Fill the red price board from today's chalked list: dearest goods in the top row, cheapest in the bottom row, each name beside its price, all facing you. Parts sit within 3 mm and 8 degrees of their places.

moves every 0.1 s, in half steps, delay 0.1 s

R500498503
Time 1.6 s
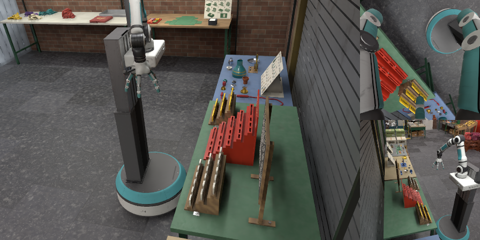C532 R442671605500600500515500599158t500410647i585472647m553573647r447573647l415472647e434547687

B500497500
B501490500
R500500497 B502479500
B503469500
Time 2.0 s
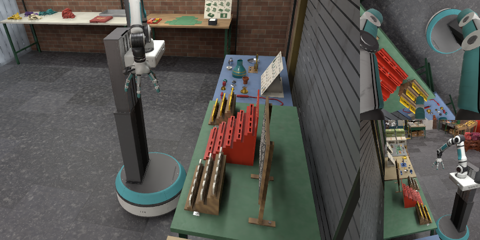C532 R442671604500600500515500599158t500410647i585472647m553573647r447573647l415472647e434547685

B504460500
B505452500
B505446500
B506442500
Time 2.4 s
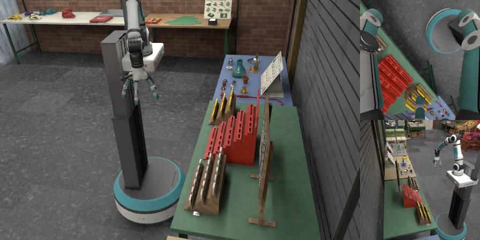C532 R441671585500600500515500599158t500410647i585472647m553573647r447573647l415472647e433548668

R500500500 B506439500
B506438500
B506439500
B506442500
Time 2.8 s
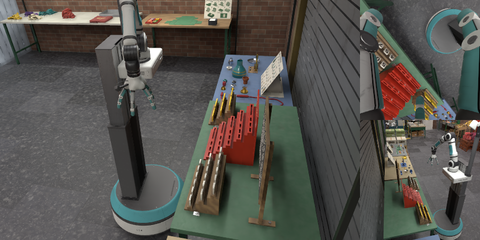C532 R439671558500600500515500599158t500410647i585472647m553573647r447573647l415472647e432547643

B505447500
B504454500
B503461500
B503470500
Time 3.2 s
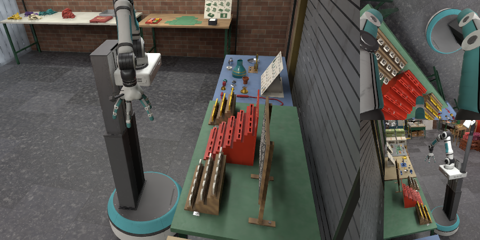C532 R438671536500600500515500599158t500410647i585472647m553573647r447573647l415472647e431547620

B502481500
B501491500
hold
hold
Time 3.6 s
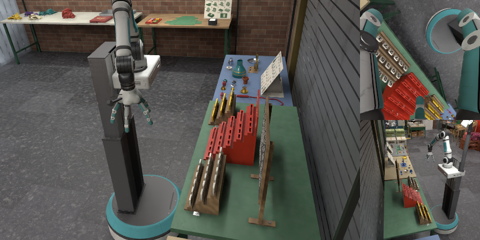C532 R438671529500600500515500599158t500410647i585472647m553573647r447573647l415472647e430547611

hold
hold
hold
R500504500
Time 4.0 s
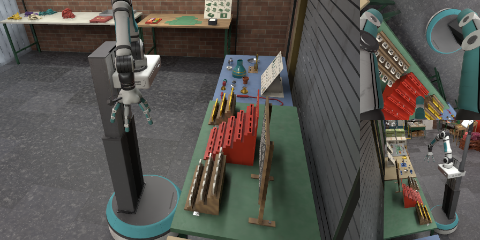C532 R438671530500600500515500599158t500410647i585472647m553573647r447573647l415472647e430548611

R500514503e499514502
R500526503e500530503
R500538503e500540503
R502546501e500544497
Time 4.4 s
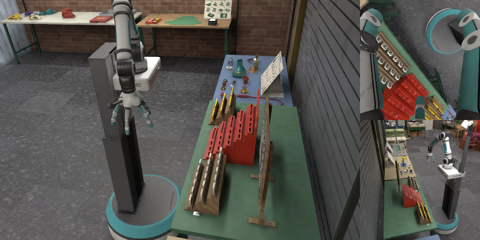C532 R438676529500600500515500599158t500410647i585472647m553573647r447573647l415472647e430551610

R500550503e501544496
R499546502e500542497
R499540502e500542500
R500540503e500542500
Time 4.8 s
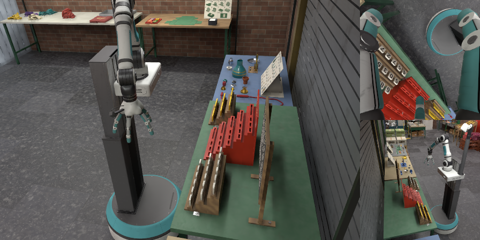C532 R438686529500600500515500599158t500410647i585472647m553573647r447573647l415472647e430560610

R502540501e500542500
R502540501e500542500
R500540500e500542500
R499540502e500542500
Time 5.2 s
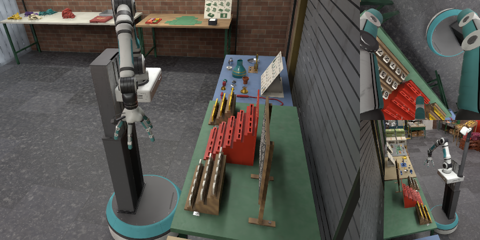C532 R438695529500600500515500599158t500410647i585472647m553573647r447573647l415472647e430569610

R499542502e500542500
R500540503e500542500
R500538503e500540503
R502538501e499540502
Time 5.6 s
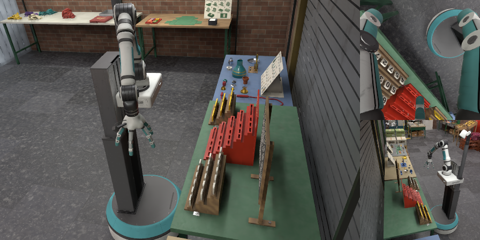C532 R438704530500600500515500599158t500410647i585472647m553573647r447573647l415472647e430578610

R502536501e500540503
R500526500e500538507
R499512502e500524507
hold
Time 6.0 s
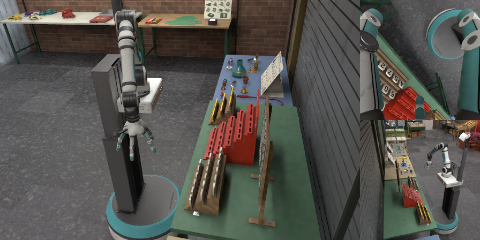C532 R438711529500600500515500599158t500410647i585472647m553573647r447573647l415472647e430587610

hold
hold
hold
hold
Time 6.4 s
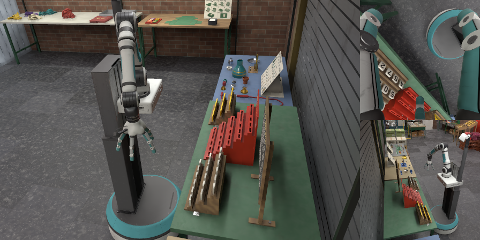C532 R438711530500600500515500599158t500410647i585472647m553573647r447573647l415472647e430587611

Ri502499499l498499499
Ri510497495l490497495
Ri519494489l481494489
Ri518494489l482494489
Ri516495489l484495489
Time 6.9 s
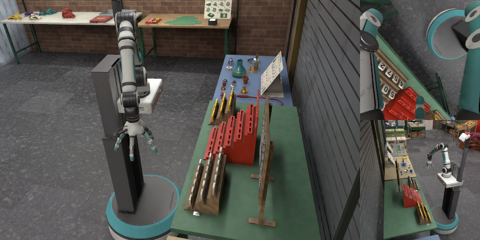C532 R438711530500600500515500599158t500410647i598468640m553573647r447573647l402468640e430587611

Ri512496491l488496491
hold
hold
R502500504
R510500520500502500500t500504500m498497500r502497500
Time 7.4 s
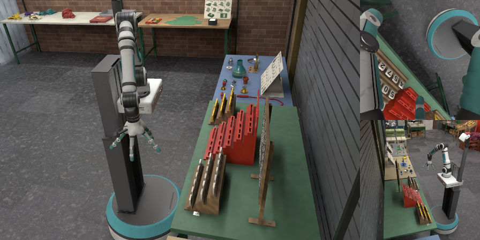C532 R438711530500600500515500599158t500410647i613463629m553573647r447573647l387463629e430588611

R520502540500506500500t500507500m496494500r504494500
R533502564501510498500t500510500m494492500r506492500
R541504580501514498500t500510500m494492500r506492500
R545504590501516498500t500509500m494492500r506492500
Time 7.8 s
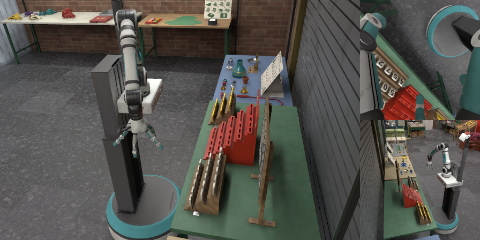C532 R442712537500600500519499598149t500417647i613463629m549567647r451567647l387463629e431586616

R549504595501518498500t500507500m494491500r506491500
R551504597502520497500t500505500m494491500r506491500
R549506595502522497500t500505500m494491500r506491500
R549506595502524497500t500506500m493491500r507491500
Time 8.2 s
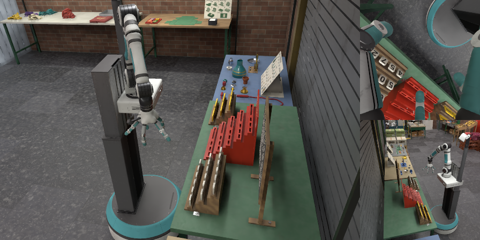C532 R452713557501600501532499595126t500428647i613463629m541556647r459556647l387463629e431583630

R549506595502526497500t500507500m493491500r507491500
R548504590504526495500t500508500m493491500r507491500
R532502558502518497500t500508500m493491500r507491500
R513500522t500508500m493491500r507491500
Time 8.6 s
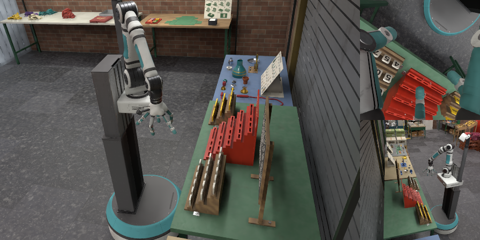C532 R463714577503600501549498587103t500435647i613463629m533546647r467546647l387463629e427582643

Rt500508500m493491500r507491500
Rt500508500m493490500r507490500
Rt500509500m493490500r507490500
Rt500510500m493490500r507490500
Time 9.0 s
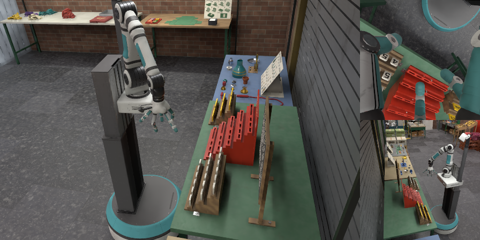C532 R465714580504600501552497585078t500446647i613463629m525535647r475535647l387463629e426582644

Rt500511500m493490500r507490500
Rt500512499m493490499r507490499
Rt500512499m493490499r507490499
Rt500511500m493490500r507490500
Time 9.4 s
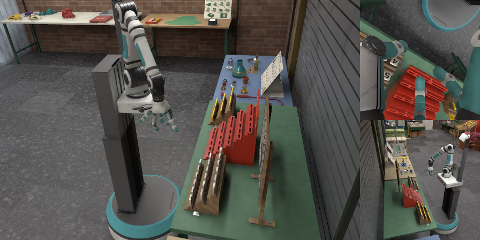C532 R465714580504600501552497585051t500459647i613463629m517524647r483524647l387463629e426582644

Rt500511500m497496500r503496500
Rt500511500m497496500r503496500
Rt500511500
Rt500505499m498498499r502498499
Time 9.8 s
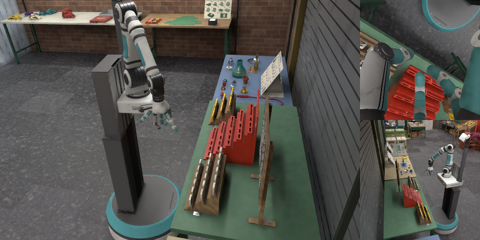C532 R465714580504600501552497585029t500473647i613463629m512516647r488516647l387463629e426582644

Rt500509495i498501502m494491495r506491495l502501502
Rt500502500i500500499m500499500r500499500l500500499
R514498508503502500500t500502502i500500499m501501501r499501501l500500499
R535496520503506500500i501500499l499500499
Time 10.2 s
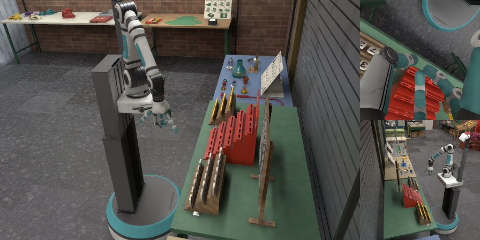C532 R465714580504600501552497585013t500482644i611464630m508510644r492510644l389464630e426582644

R556496536501510498500t500503498m498498498r502498498
R572494550500514497500t500501499m500501500r500501500
R581494562501518498500t500501500
R585494570502522497500
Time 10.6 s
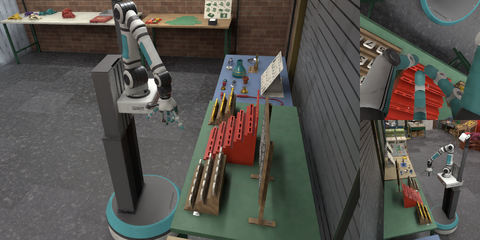C532 R476713587505600502558496582015t500483645i613464629m509512645r491512645l387464629e425582644

R584496574504524495500t500500501m501501501r499501501
R579498578504526495500
R575498584504528495500
R571498586504530495500
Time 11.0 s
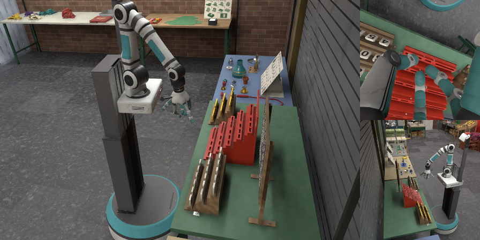C532 R493712603506600502571494570019t500483647i613464629m510514647r490514647l387464629e425582643

R565500590504532495500
R562502595505532496500
R558502597506532495500
R552504598505534494500
